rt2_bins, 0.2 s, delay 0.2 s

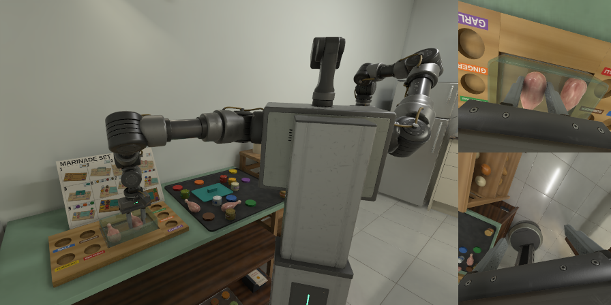R 561 -278 1179, 0 0 -100, 0 -100 0, 110. L -26 658 837, 0 0 -100, -78 63 0, 41. Base. Camera -735 135 1402, 93 19 -30, 21 -98 3

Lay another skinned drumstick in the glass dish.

0 128 128 128 128 128 128 0 128 128 123 128 128 128 183 128 128 128
